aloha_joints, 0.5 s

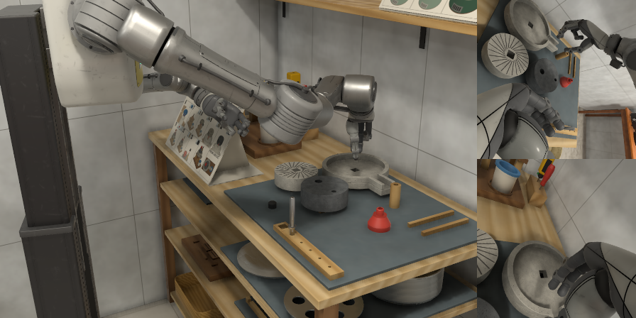R joints 57 16 -63 72 59 -49 -5, 698 83 946, 3 0 -100, 43 90 1, 37, tips 14 24 134, 26 77 136, 7 77 135, -11 44 71. L joints -19 43 -27 144 48 -40 99, 360 105 1051, 0 -100 -5, -78 -3 63, 42, tips 14 -20 134, 26 -78 136, 6 -79 135, -11 -43 71. Torso joints 888. Base. Camera 149 -1299 1520, 14 92 -37, 99 -17 -3
[-0.335, 0.751, -0.470, 2.515, 0.838, -0.696, 1.723, 0.41, 0.014, -0.020, 0.134, 0.026, -0.078, 0.136, 0.006, -0.079, 0.135, -0.011, -0.043, 0.071, 0.991, 0.287, -1.092, 1.257, 1.028, -0.855, -0.093, 0.35, 0.014, 0.024, 0.134, 0.026, 0.077, 0.136, 0.007, 0.077, 0.135, -0.011, 0.044, 0.071, 0.888, 0.000, 0.000, 0.000]

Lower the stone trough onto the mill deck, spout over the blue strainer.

[0.189, 1.270, -1.031, 2.520, 0.329, -0.516, 2.435, 0.36, 0.014, -0.023, 0.134, 0.026, -0.078, 0.135, 0.006, -0.077, 0.135, -0.011, -0.044, 0.071, 1.002, 0.160, -1.111, 1.002, 1.131, -0.768, -0.251, 0.35, 0.014, 0.024, 0.135, 0.026, 0.078, 0.136, 0.007, 0.077, 0.135, -0.011, 0.044, 0.071, 0.888, 0.000, 0.000, 0.000]
